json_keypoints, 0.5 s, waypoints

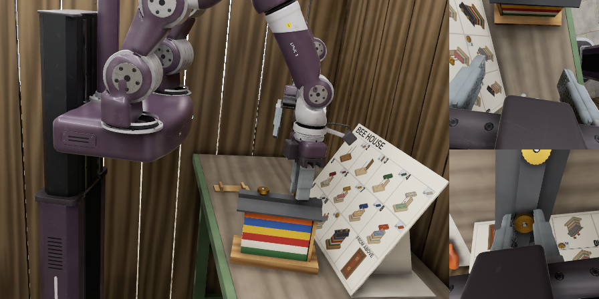R 436 -173 174, 0 1 -100, -30 95 1, 25. L 428 1 250, -7 -46 -88, -99 16 -1, 94. Base. Camera 321 -1108 555, -6 95 -31, 99 9 9
{"right": {"points": [436.2, -173.6, 293.7, 442.8, -194.0, 173.5, 429.1, -151.2, 173.9]}, "left": {"points": [435.7, 56.1, 356.1, 371.5, 9.6, 249.6, 483.7, -8.4, 250.4]}, "base": [0.0, 0.0, 0.000]}

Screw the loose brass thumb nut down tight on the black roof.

{"right": {"points": [436.7, -173.9, 294.1, 446.4, -201.2, 173.8, 427.8, -144.2, 174.3]}, "left": {"points": [435.9, 56.4, 356.0, 371.5, 9.9, 249.5, 484.1, -8.1, 250.3]}, "base": [-0.1, -0.1, 0.000]}
